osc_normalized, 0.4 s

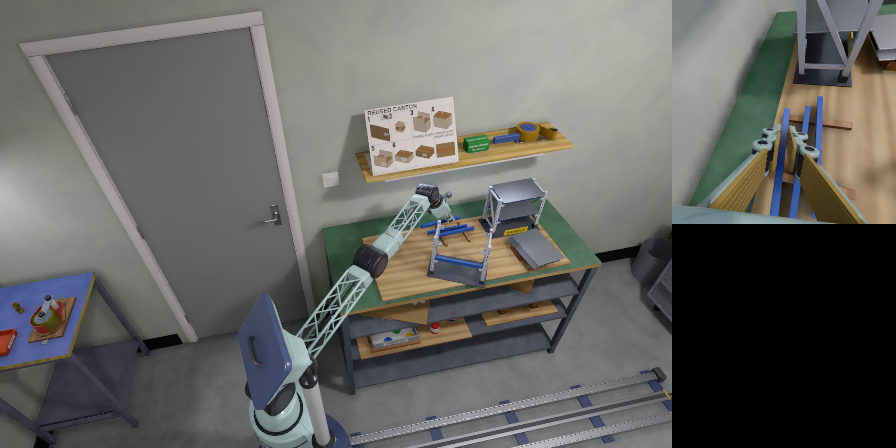R -1261 -109 88, -57 10 -82, 46 86 -22, 11. Base. Camera 279 771 1678, -47 -56 -68, -72 69 -8

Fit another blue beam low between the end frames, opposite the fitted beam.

[0.011, 0.321, 0.282, -0.105, 0.021, -0.129, 1.00, 0.000, 0.000, 0.000]
